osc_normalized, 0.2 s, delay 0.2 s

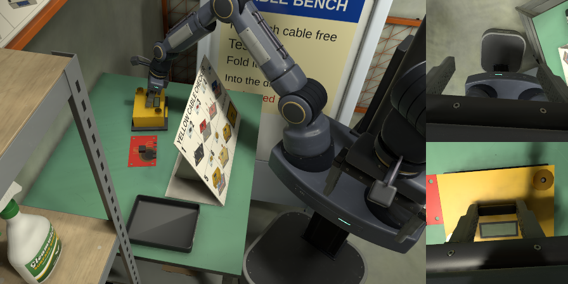R 192 -734 84, 24 -24 -94, -70 -71 1, 49. L 437 90 510, 0 0 -100, 0 -100 0, 110. Base. Camera 828 98 987, -52 -42 -74, -66 75 4

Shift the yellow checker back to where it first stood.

[0.006, -0.124, 0.072, 0.000, 0.000, 0.000, 0.29, 0.000, 0.000, 0.000, 0.000, 0.000, 0.000, -1.00, 0.000, 0.000, 0.000]
